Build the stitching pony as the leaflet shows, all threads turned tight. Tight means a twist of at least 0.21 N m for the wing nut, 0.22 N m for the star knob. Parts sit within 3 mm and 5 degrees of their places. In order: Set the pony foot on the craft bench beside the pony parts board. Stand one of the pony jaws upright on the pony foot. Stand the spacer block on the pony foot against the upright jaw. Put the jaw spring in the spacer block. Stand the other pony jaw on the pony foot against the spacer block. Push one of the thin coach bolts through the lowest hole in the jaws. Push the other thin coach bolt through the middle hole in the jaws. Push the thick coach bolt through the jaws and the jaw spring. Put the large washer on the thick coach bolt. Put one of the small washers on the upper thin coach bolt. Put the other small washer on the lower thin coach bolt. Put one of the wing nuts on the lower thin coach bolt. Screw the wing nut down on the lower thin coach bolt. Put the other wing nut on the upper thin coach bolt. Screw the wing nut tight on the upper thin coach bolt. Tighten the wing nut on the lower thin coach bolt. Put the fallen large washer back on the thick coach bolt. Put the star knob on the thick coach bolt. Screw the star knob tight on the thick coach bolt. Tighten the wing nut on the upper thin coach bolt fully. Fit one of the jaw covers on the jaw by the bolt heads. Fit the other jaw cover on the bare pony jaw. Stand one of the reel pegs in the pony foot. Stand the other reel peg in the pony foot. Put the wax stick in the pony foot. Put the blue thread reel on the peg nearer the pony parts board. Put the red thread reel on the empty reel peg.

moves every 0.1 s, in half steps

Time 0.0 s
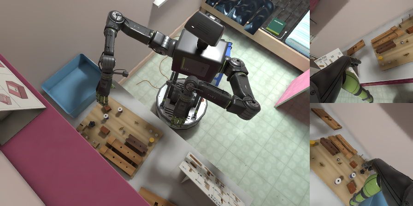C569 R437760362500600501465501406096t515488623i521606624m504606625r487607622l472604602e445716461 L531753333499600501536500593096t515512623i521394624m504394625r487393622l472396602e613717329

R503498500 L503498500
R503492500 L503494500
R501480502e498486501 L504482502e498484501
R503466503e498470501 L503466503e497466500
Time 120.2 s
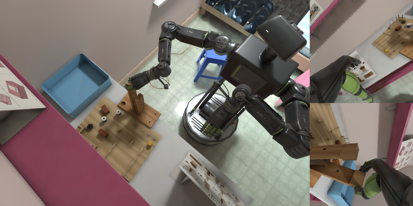C569 R468752378435567534441483422044t515516624i524575626m506575625r490543556l478542551e524730456 L569726315500600501568499574096t515512623i521394624m504394625r487393622l472396602e644690282

R504502502
R503500504
R502498508
R501498512
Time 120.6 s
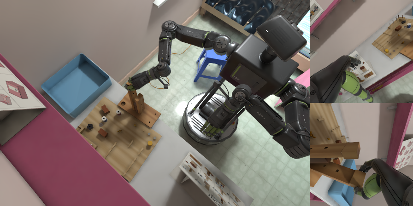C569 R468753379435567535441482422044t515516624i524575626m507575625r490543556l478542551e524730456 L569726315500600501567499574096t515512623i521394624m504394625r487393622l472396602e644690282

R501496512
R500496509501500498500
R494496494505498496500
R486496479511496492500
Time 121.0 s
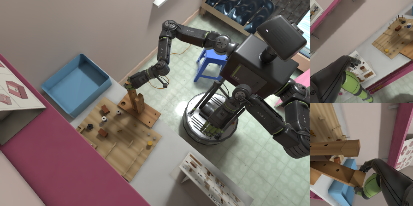C569 R466753379436568536441486421044t516516624i524575625m506575625r490543556l478542551e525729457 L569726315500600501568499574096t515512623i521394624m504394625r487393622l472396602e644690282

R483496468515496490500
R481496467515496490500
R481496467514496491500
R485498469512496495500e486504454
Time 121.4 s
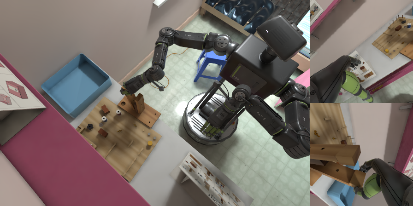C569 R461753372440568541443499418044t516516624i524575625m506575625r490543556l478542551e521732447 L569726315500600501567499574096t515512623i521394624m504394625r487393622l472396602e644690282

R506496472510496503500e490498468
R526492473510496512500e494504477
R535492473508494518500
R535496478509496516500
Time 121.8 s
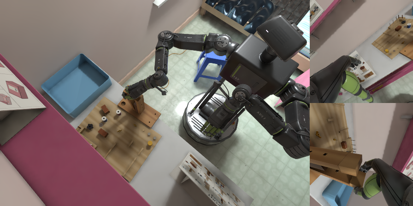C569 R465753367433560544446500416044t515516624i524575625m507575625r490543556l478542551e519733441 L569726315500600501568499574096t515512623i521394624m504394625r487393622l472396602e644689282

R528498481510506512500
R521500482507512508500
R519502485507506508500
R524504490506498510500
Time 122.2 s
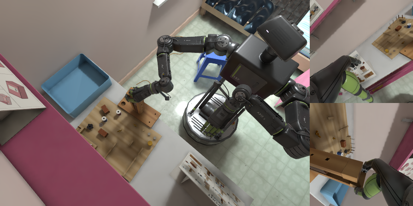C569 R470752364430552550442501418044t514517624i524575625m506575625r490543556l478542551e518735434 L569726315500600501568499574096t515512623i521394624m504394625r487393622l472396602e644690282

R525506491505496507500
R523508492504498505500
R514508494t507540487
hold
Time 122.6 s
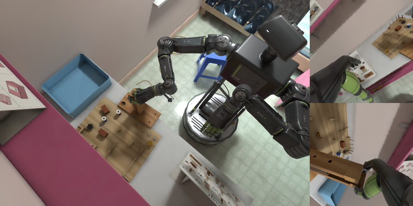C569 R473752362428548550443500418044t513517624i523575625m506575625r490543556l478542551e518736432 L569726315500600501567499574096t515512623i521394624m504394625r487393622l472396602e644690282

hold
hold
R501498503
R501490503
R499484506498500499500
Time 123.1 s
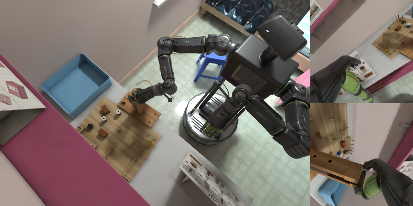C569 R473752362428548550443501418044t515516624i524575625m507575625r490543556l478542551e518736432 L569726315500600501568499574096t515512623i521394624m504394625r487393622l472396602e644690282

R499480511494500499500
R500484518492500498500
R499490522490500497500
R497494523488502496500
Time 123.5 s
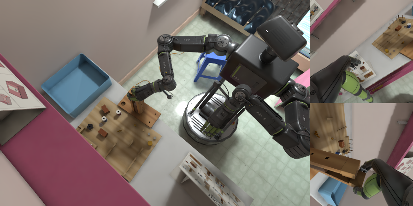C569 R472749365429552547443498418044t517516624i524575625m506575625r490543556l478542551e519734437 L569726315500600501568499574096t515512623i521394624m504394625r487393622l472396602e644689282

R495494522488502496500
R493492521488502496500
R495494522488502496500t502540487
R497494523488500498500
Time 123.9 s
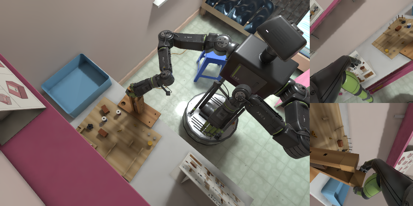C569 R470749370431558544442492419044t517516624i524575625m506575625r490543556l478542551e520733443 L569726315500600501568499574096t515512623i521394624m504394625r487393622l472396602e644690282

R497494523488500498500
R497494523488502496500
R495494522488502496500
R495494522488502496500
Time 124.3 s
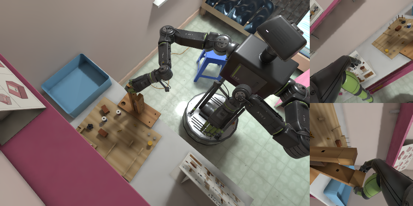C569 R469749375433563539441486421044t516516624i524575625m506575625r490543556l478542551e522731450 L569726315500600501568499574096t515512623i521394624m504394625r487393622l472396602e644690282

R495494522490500497500
R498502517492500498500
R500510513494500499500
R503508506
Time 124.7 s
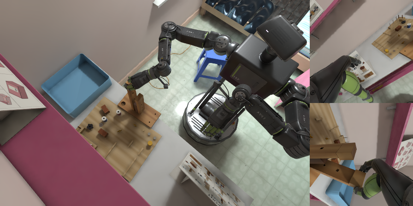C569 R467750378435567535440483422044t516516624i524575625m506575625r490543556l478542551e524729455 L569726315500600501568499574096t515512623i521394624m504394625r487393622l472396602e644690282

R504500502
hold
hold
R504494500501500498500t502540487
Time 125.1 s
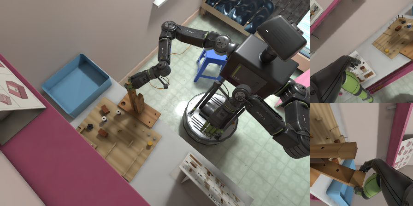C569 R467751379435567535440483422044t516516624i524575625m506575625r490543556l478542551e524729456 L569726315500600501567499574096t515512623i521394624m504394625r487393622l472396602e644690282

R505494498504498497500
R506498497
R505504496
R505506496
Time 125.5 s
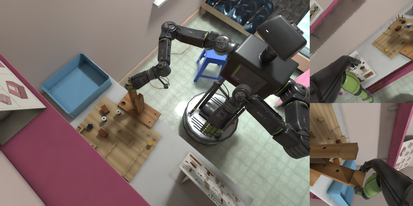C569 R468752378435567536441485421044t515516624i524575625m507575625r490543556l478542551e524730455 L569726315500600501567499574096t515512623i521394624m504394625r487393622l472396602e644690282

R503506499
R504504502
R503500504
R503498506
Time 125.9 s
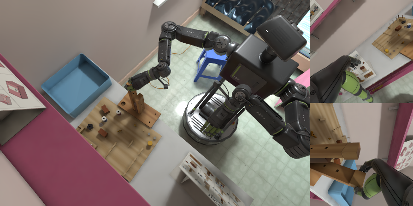C569 R468753378435567536441485421044t515516624i524575625m507575625r490543556l478542551e524730455 L569726315500600501567499574096t515512623i521394624m504394625r487393622l472396602e644690282

R502498510
R501498514
R499496511
R493496496505498496500
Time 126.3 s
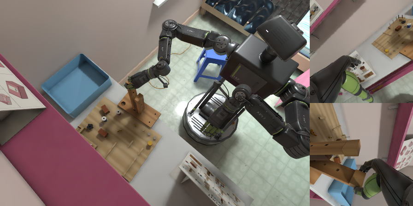C569 R467753381435567536441485421044t516516624i524575625m506575625r490543556l478542551e525729458 L569726315500600501568499574096t515512623i521394624m504394625r487393622l472396602e644690282

R486496479511498492500
R483496468514498491500
R481496467514498491500e482508449
R481496467513496493500e484502453
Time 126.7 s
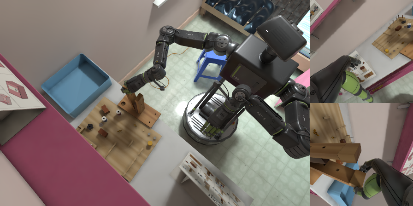C569 R462753374439568541441496419044t516516624i524575625m506575625r490543556l478542551e521731449 L569726315500600501567499574096t515512623i521394624m504394625r487393622l472396602e644690282

R485496469512496495500
R504496471510496503500
R526494473510496512500
R535492476509496516500
